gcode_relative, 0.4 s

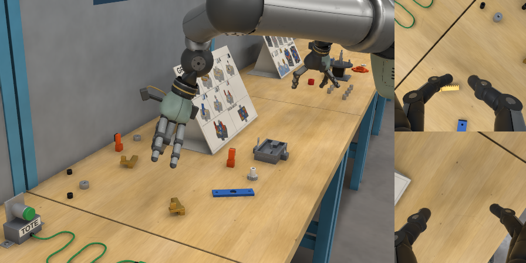R 498 -347 155, 30 -25 -92, -63 -77 0, 90, tips 0 -55 145, 23 103 129, 0 53 147, -23 103 129. L 500 455 156, 24 32 -92, 78 -63 -2, 22, tips 0 21 144, 23 -102 129, 0 -19 146, -23 -102 129. Base. Camera -223 1203 619, 58 -72 -37, -77 -64 4

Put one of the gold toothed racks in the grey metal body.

T1 G91 G1 X0.2 Y-0.7 Z-0.3
T2 G91 G1 X-41.5 Y7.2 Z-30.9 A-3.8 B5.4 C3.6 S21.8
